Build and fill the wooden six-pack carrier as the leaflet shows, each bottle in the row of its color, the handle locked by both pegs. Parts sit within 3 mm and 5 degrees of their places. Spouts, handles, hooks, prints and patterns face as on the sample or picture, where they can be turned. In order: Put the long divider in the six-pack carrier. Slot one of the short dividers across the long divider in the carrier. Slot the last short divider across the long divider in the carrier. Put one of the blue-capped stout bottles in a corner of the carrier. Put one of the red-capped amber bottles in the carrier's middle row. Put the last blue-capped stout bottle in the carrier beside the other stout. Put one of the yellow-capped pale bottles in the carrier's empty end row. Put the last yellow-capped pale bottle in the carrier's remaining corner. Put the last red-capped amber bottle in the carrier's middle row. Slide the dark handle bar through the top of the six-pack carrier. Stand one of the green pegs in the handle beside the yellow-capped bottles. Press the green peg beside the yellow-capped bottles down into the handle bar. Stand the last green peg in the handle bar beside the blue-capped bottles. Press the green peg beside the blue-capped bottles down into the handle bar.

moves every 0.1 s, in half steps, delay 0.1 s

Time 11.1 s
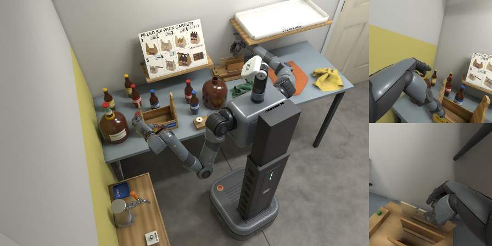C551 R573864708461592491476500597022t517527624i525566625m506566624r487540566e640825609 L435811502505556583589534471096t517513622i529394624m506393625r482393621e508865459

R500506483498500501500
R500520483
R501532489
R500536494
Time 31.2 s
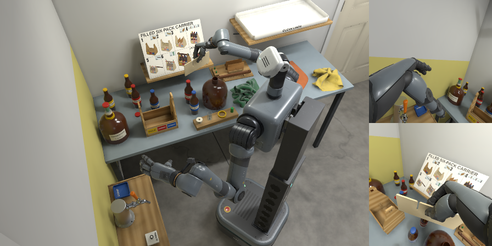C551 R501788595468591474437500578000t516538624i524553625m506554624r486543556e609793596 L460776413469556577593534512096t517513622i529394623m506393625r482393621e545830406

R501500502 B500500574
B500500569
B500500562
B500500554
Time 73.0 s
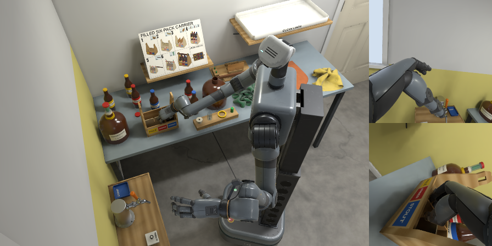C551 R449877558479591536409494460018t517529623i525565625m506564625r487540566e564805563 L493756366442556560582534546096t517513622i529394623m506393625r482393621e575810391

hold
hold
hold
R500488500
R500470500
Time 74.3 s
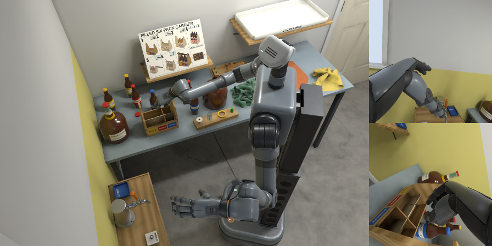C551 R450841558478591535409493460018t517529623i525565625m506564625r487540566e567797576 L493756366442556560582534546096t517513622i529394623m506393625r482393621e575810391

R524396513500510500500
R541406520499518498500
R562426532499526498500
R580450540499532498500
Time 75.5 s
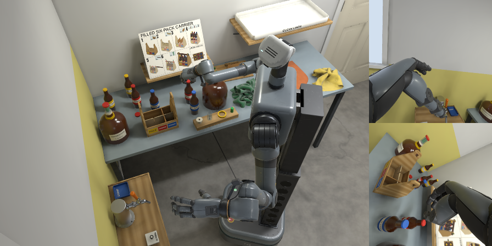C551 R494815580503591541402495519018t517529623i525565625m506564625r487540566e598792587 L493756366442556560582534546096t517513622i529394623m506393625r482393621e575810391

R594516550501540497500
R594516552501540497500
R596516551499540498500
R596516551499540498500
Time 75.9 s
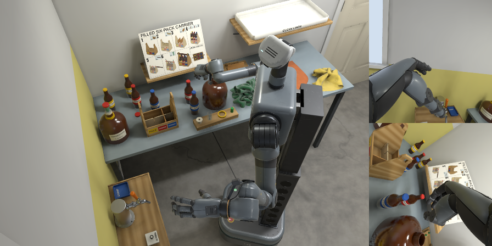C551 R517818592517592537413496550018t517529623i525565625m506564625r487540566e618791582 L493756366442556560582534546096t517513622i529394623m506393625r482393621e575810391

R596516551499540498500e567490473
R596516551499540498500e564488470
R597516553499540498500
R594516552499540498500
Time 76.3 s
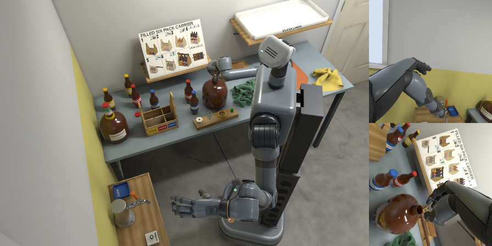C551 R538820603527592529431497572018t517529623i525565625m506564625r487540566e633789575 L493756366442556560582534546096t517513622i529394623m506393625r482393621e575810391

R596518551499540498500
R597520553499538498500
R596528551499536498500e544488462
R594536550499532498500
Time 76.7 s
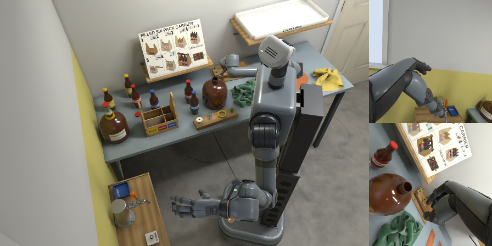C551 R558824614534592519455498589018t517529623i525565625m506564625r487540566e643788566 L493756366442556560582534546096t517513622i529394623m506393625r482393621e575810391

R588550548501526497500
R581562544501522497500
R573572540500516500500
R567578536500510500500e520494472
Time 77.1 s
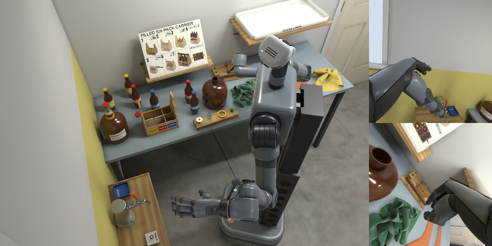C551 R577836623539591512472499596018t517529623i525565625m506564625r487540566e649787557 L493756366442556560582535546096t517513622i529394623m506393625r482393621e575810391

R557580529500506500500e514494480
R546576524e507500485
R531556517e503504490
R520534510e502502493
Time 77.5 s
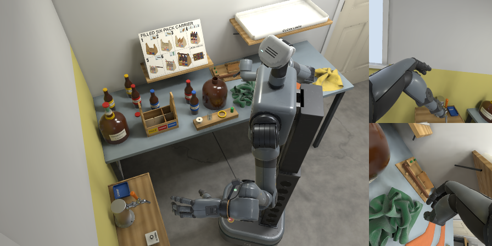C551 R589852629539592510476500597018t517529623i525565625m506564625r487540566e651787554 L493756366442556560582535546096t517513622i529394623m506393625r482393621e575811391

R508516504e499500498
hold
hold
hold
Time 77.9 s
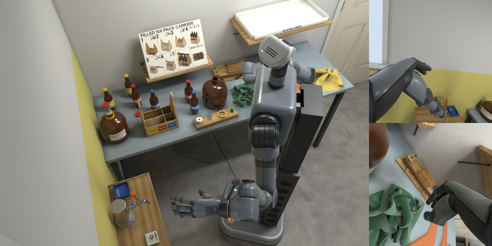C551 R590855630539592510476499597018t517529623i525565625m506564625r487540566e651787554 L493756366442556560582534546096t517513622i529394623m506393625r482393621e575810391

Re496512489
Re488530470
R502500499e479542457
Re474544454
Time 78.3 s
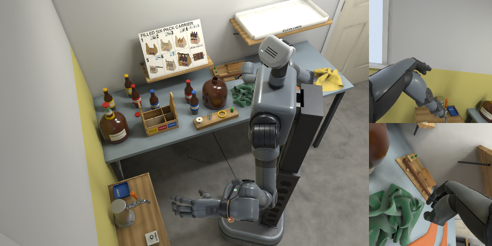C551 R590855630539592510476499597018t517529623i525565625m506564625r487540566e650790551 L493756366442556560582535546096t517513622i529394623m506393625r482393621e575810391

R502500499e472542457
Re480526473
hold
hold
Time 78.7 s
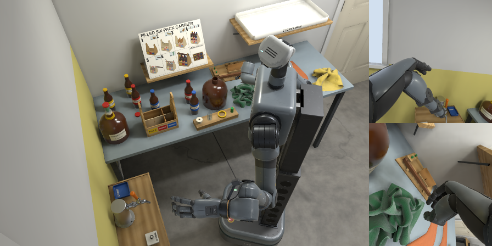C551 R590855630539592510476499597018t517529623i525565625m506564625r487540566e645798543 L493756366442556560582534546096t517513622i529394623m506393625r482393621e575810391

hold
hold
R496500512
R490500527
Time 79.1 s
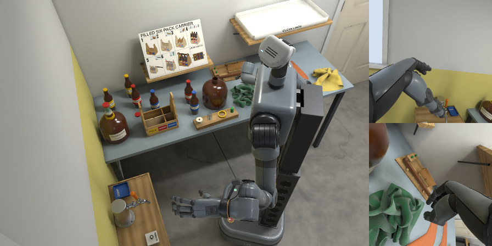C551 R590855630539592510476499597018t517529623i525565625m506564625r487540566e645798543 L493756366442556560582535546096t517513622i529394623m506393625r482393621e575810391

R480498551
R473500575
R468500590
R465498599
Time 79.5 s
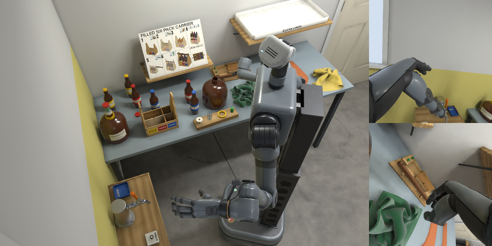C551 R586856643539592510476500597018t517529623i525565625m506564625r487540566e639800551 L493756366442556560582534546096t517513622i529394623m506393625r482393621e575810391

R463498602
R463498602e436494577
R463498600e431488575
R463500600e425484570
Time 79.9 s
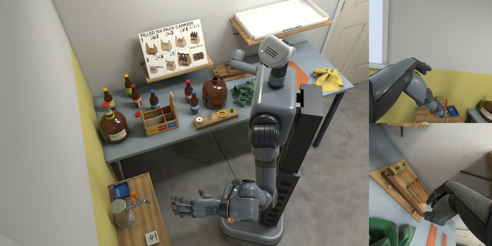C551 R578855665539591510476500597018t517529623i525565625m506564625r487540566e626800567 L493756366442556560582534546096t517513622i529394623m506393625r482393621e575810391

R463504600
R466512592501500502500
R478536558
R491558522
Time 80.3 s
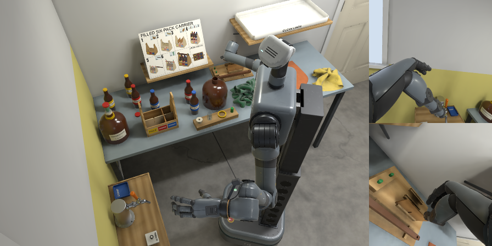C551 R570859686539592509476500597018t517529623i525565625m506564625r487540566e604795583 L493756366442556560582534546096t517513622i529394623m506393625r482393621e575810391

R499556503502500499500
R501538497
R501518497
R500508500
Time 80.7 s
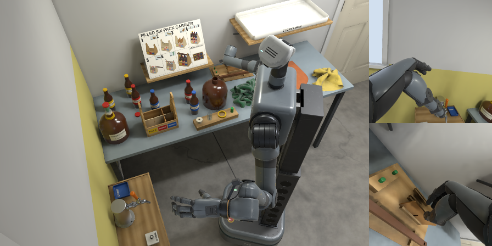C551 R570867686539592510476500597018t517529623i525565625m506564625r487540566e599796583 L493756366442556560582535546096t517513622i529394623m506393625r482393621e575810391

hold
hold
hold
R497506497t500502501i500496500m500497500
R494516496t500504500i499493499m500495500
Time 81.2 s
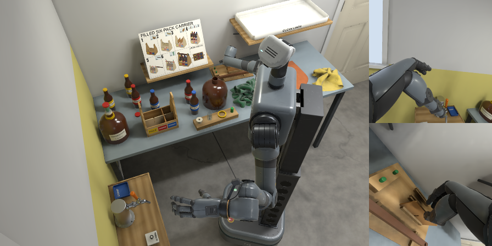C551 R570868686539592510476499597018t517529623i525565625m506564625r487540566e599796583 L493756366442556560582534546096t517513622i529394623m506393625r482393621e575810391

R497528497t500505500m500495500
R497536499t500506500i499494500m500495500
R498532501m500495500
R500522500t500505500i500495500m500495500
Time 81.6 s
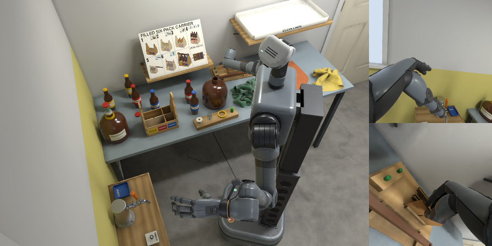C551 R569873686539591510476499597007t517534624i524558625m506558625r487540566e595797583 L493756366442556560582534546096t517513622i529394623m506393625r482393621e575810391

R502510499t500505500i500495500m500494500
Rt500504499i500498499m500498499
Rt501510496i500495497m500497497r500500498
Rt502516493i499493496m500494495r500500497
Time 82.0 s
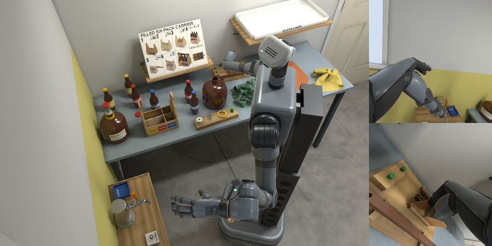C551 R569876686539592510476499597001t516537624i524554625m506554625r487540566e592797583 L493756366442556560582534546096t517513622i529394623m506393625r482393621e575810391

Rt502517493i499491496m500493496r500500497
Rr500500497
Rr500500497
Rr500500497
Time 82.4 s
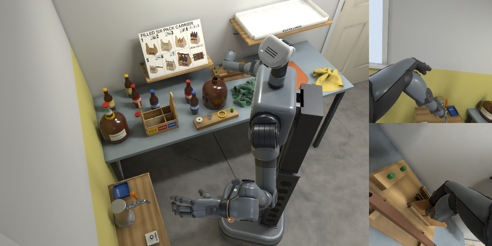C551 R569876686539592510476499597000t516539623i524554624m506554624r487540562e592797583 L493756366442556560582534546096t517513622i529394623m506393625r482393621e575810391

Rr500500497
hold
R500498500r500501498
R500488500
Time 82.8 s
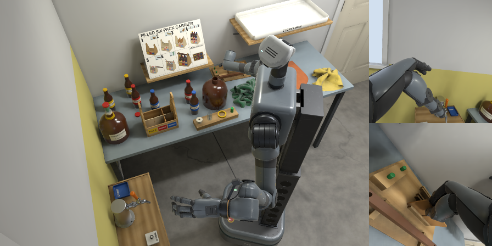C551 R569876686539592510476499597000t516539623i524554624m506554624r487540559e592797583 L493756366442556560582535546096t517513622i529394623m506393625r482393621e575810391

R500474500
R500456500r500501499
R502442499
R502422495
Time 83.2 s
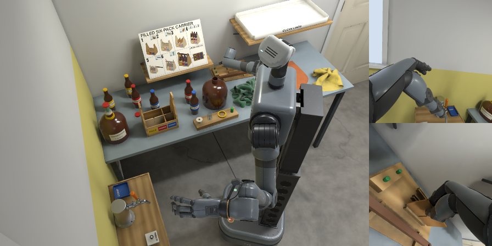C551 R569869686539592510476499597000t516539623i524554624m506554624r487542557e597797583 L493756366442556560582534546096t517513622i529394623m506393625r482393621e575810391

R506414485
R517440452499500498500
R531474417
R539494398e593518438
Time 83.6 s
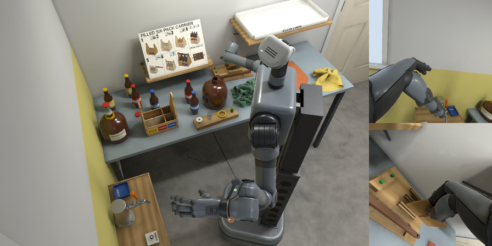C551 R572855676539591510476499597000t516539623i524554624m506554624r487542557e614798577 L493756366442556560582534546096t517513622i529394623m506393625r482393621e575810391

R540498395
R538502396
R538504396
R538504396t503515495r500501499
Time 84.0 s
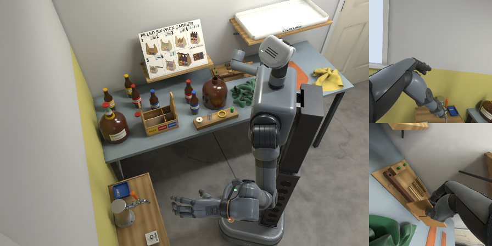C551 R580854656539591511476499597000t516539623i524554624m506554624r487542557e628800566 L493756366442556560582535546096t517513622i529394623m506393625r482393621e575811391

R534498397e559492427
R523482397
R509464404
R485438425
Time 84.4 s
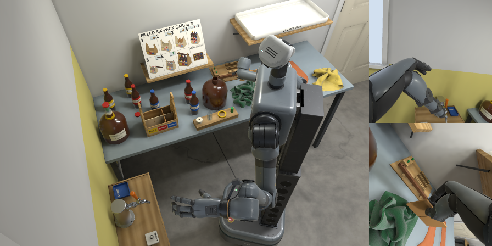C551 R586850632539592511476499597000t517539623i524554624m506554624r486543556e642799546 L493756366442556560582535546096t517513622i529394623m506393625r482393621e575810391

R463420447
R449412463497498499500e488504521
R443412471e478508535
R439416470497496499500e466512543
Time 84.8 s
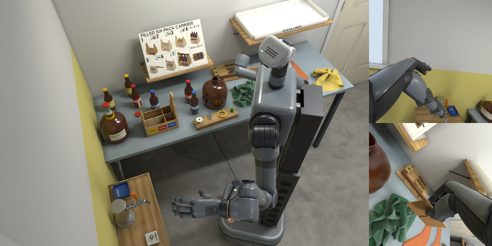C551 R578834624539591511475499597000t517539623i524554624m506554624r486543556e642799546 L493756366442556560582534547096t517513622i529394623m506393625r482393621e575810391

R434420468500492500500
R426428462500486500500
R418440459498482501500
R411452457498476501500
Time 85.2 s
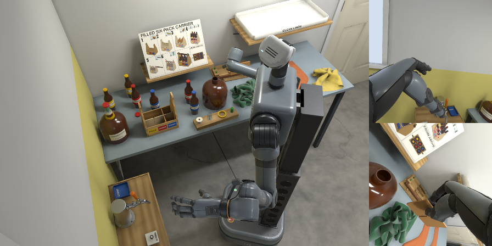C551 R561816615538592514466499594000t517539623i524554624m506554624r486543556e631802558 L493756366442556560582535547096t517513622i529394623m506393625r482393621e575810391

R406464456498472501500
R405476452499470503500e445504542
R405486451499466503500
R405490451498464501500
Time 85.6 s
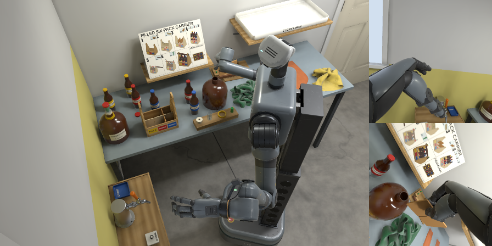C551 R540810605533592522445500584000t517539623i524554624m506554624r486543556e619804567 L493756366442556560582534546096t517513622i529394623m506393625r482393621e575810391

R403492451498464501500
R401492452497464503500
R401492454497464503500
R403492453497464503500
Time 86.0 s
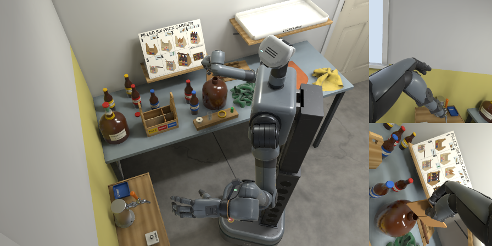C551 R519808595525592528425500566000t517539623i524554624m506554624r486543556e604804572 L493756366442556560582534546096t517513622i529394623m506393625r482393621e575810391

R403492451499464503500
R403492451499464503500
R403492451497464503500
R403492453496464501500
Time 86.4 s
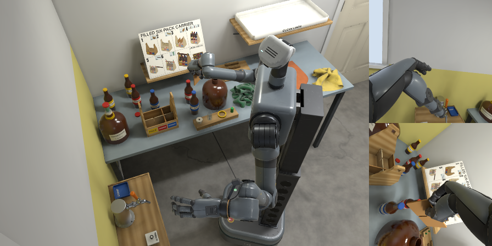C551 R501806586518593533412500547000t517539623i524554624m506554624r486543556e593804575 L493756366442556560582535546096t517513622i529394623m506393625r482393621e575810391

R403492453496464501500
R403492453497462503500
R403492451497462503500
R403492451496464501500
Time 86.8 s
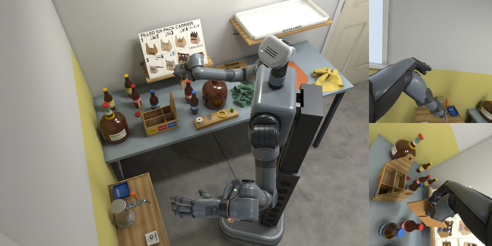C551 R477804574507593535402500518000t517539623i524554624m506554624r486543556e573800575 L493756366442556560582535546096t517513622i529394623m506393625r482393621e575810391

R401492454496464501500
R401492454497464503500
R403496451497464503500
R403506453496464501500
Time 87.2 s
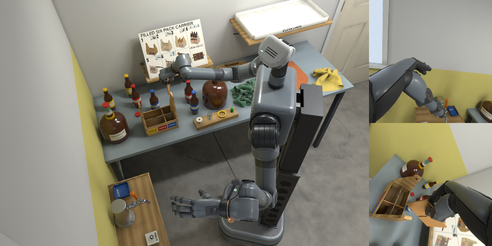C551 R458803565499594534400500495000t517539623i524554624m506554624r486543556e562796573 L493756366442556560582534547096t517513622i529394623m506393625r482393621e575810391

R406522454496464501500
R419550462498468501500
R434574470498476501500
R455594480497484503500
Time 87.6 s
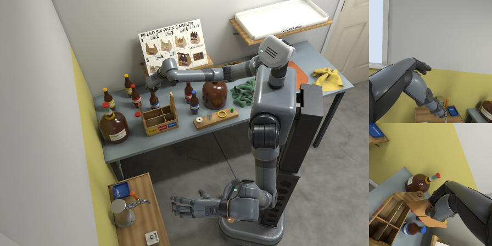C551 R439810556492594532404501471000t517539623i524554624m506554624r486543556e549791569 L493756366442556560582534547096t517513622i529394623m506393625r482393621e575810391

R474606486497490503500
R490614495
R497614499
R502608499
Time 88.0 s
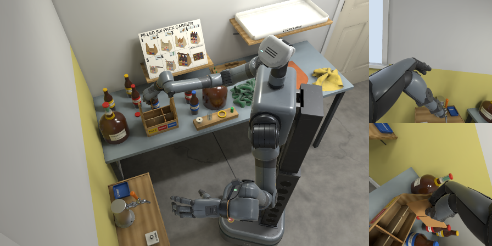C551 R434835554489595530406500465000t517539623i524554624m506554624r486543556e549795562 L493756366442556560582534546096t517513622i529394623m506393625r482393621e575810391

R502594499
R502568499
R502540499
R502518499500498500500
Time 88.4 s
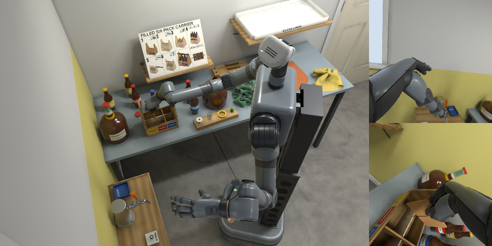C551 R434850553489595530406500465000t517539623i524554624m506554624r486543556e550798559 L493756366442556560582534546096t517513622i529394623m506393625r482393621e575810391

R501506502
hold
hold
hold
R501504502501498502500
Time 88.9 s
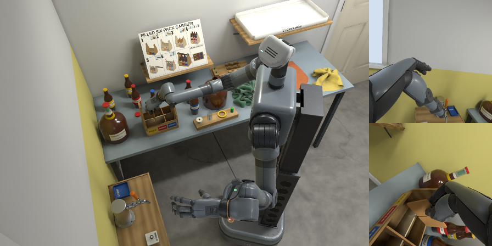C551 R434851554489595530407500464000t517539623i524554624m506554624r486543556e549798559 L493756366442556560582534546096t517513622i529394623m506393625r482393621e575810391

R501510502499496504500
R501514502
R501516502499498503500
R502516499
